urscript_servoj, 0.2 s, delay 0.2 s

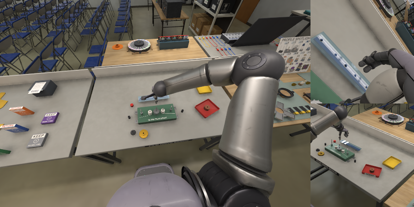R joints 126 27 38 112 63 42 -83, 522 -67 941, -1 1 -100, 100 1 -1, 64, tips 12 1 104, 20 78 105, 5 77 105, -8 34 55. Torso joints 789. Base. Head -8 55. Camera 121 -11 1451, 57 -8 -82, -14 -99 0
servoj([2.2033, 0.4708, 0.6553, 1.9532, 1.1062, 0.7377, -1.4503])
rq_move(53)
set_thumb([0.012, 0.001, 0.104])
set_index([0.020, 0.078, 0.105])
set_middle([0.005, 0.077, 0.105])
set_ring([-0.008, 0.034, 0.055])
set_torso([0.789])
set_base([0.000, 0.000, 0.0000])
set_head([-0.1380, 0.9596])

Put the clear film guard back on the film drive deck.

servoj([1.9723, 0.3331, 0.6572, 1.5158, 1.2353, 0.5822, -1.6716])
rq_move(52)
set_thumb([0.013, 0.001, 0.104])
set_head([-0.1366, 0.9576])
